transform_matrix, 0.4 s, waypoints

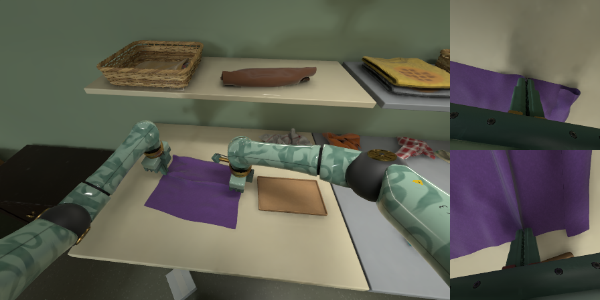R 493 -5 841, 7 -1 -100, 99 -13 7, 2. L 539 291 842, 7 -1 -100, 99 -14 7, 2. Base. Head 6 46. Camera 137 8 1405, 69 7 -72, 10 -99 0
right matrix: 0.133 0.989 0.068 0.493 0.991 -0.133 -0.008 -0.005 0.001 0.068 -0.998 0.841; gripper: 0.002
left matrix: 0.142 0.987 0.071 0.539 0.990 -0.142 -0.015 0.291 -0.004 0.072 -0.997 0.842; gripper: 0.002
base: 0.000 0.000 0.000
head: 0.101 0.800

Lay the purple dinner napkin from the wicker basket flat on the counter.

right matrix: 0.024 0.964 0.264 0.485 1.000 -0.022 -0.009 -0.023 -0.003 0.264 -0.964 0.979; gripper: 0.003
left matrix: 0.033 0.962 0.271 0.493 0.999 -0.031 -0.012 0.282 -0.003 0.271 -0.962 0.980
